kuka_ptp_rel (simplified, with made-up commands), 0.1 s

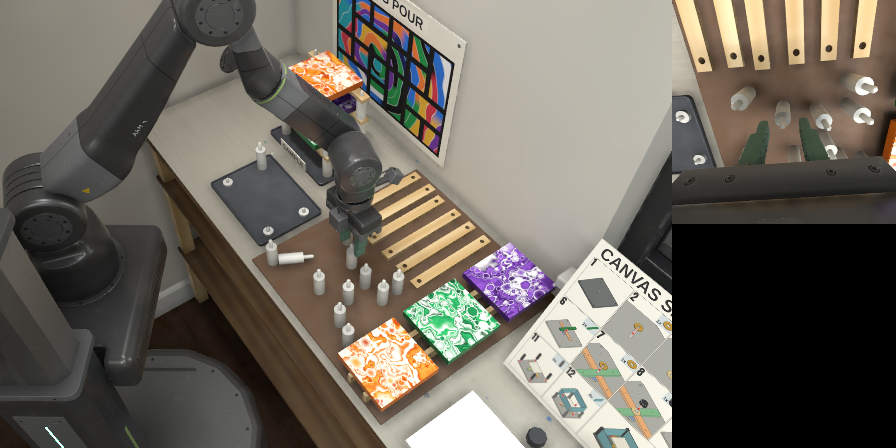R joints 71 52 89 0 39 -18, 161 -493 884, 0 0 -100, -81 -59 0, 35. Torso joints 538. Base. Camera -627 -461 1919, 63 0 -78, 0 -100 0

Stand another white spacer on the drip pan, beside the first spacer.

PTP_REL {A1 -0.06, A2 0.30, A3 -0.10, A4 0.00, A5 -0.20, A6 0.06}
